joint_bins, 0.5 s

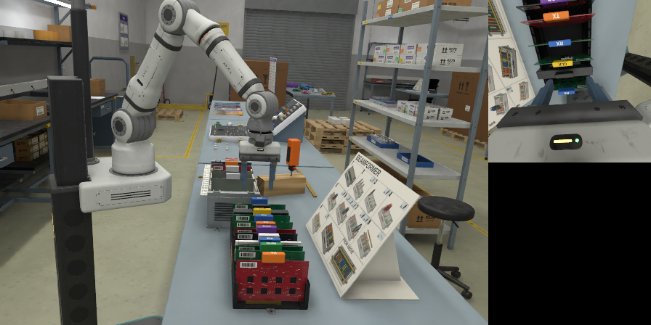R joints 61 26 108 1 47 -126, 306 -435 198, 0 1 -100, -91 42 0, 64. Torso joints 594. Base. Camera -250 -1379 549, 46 85 -26, 88 -46 5

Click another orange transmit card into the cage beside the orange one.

154 165 77 128 143 102 149 128 128 128 128
